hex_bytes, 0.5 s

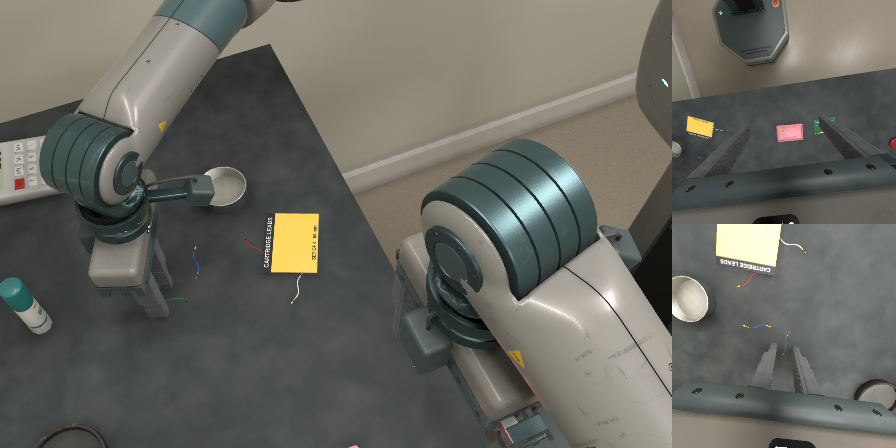R -219 737 387, 1 100 0, 2 0 -100, 27. L 87 558 199, 0 100 0, 40 0 -92, 128. Camera 749, -1 83 55, 100 1 0

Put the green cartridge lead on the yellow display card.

7FA7FB7C1800800800FFF8007FF800800800800000
